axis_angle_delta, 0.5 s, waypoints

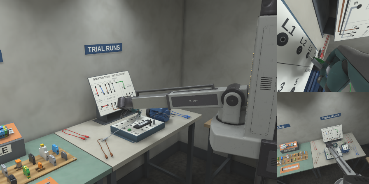R 685 -223 84, -66 -52 -54, 63 -78 -3, 0, tips 18 42 103, 19 55 103, 7 33 76, -8 30 69, -17 30 61. Base. Camera 34 1213 667, 41 -88 -26, -91 -42 -1

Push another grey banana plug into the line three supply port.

position: 1.0 0.9 0.3; rotation: 0.63 -0.77 0.00 6.1; thumb: 0.0 0.2 -0.1; index: 0.0 -0.3 -0.2; middle: 0.0 0.0 0.0; ring: 0.0 0.0 -0.1; little: 0.1 0.0 0.1
base: 0.0 0.0 0.0
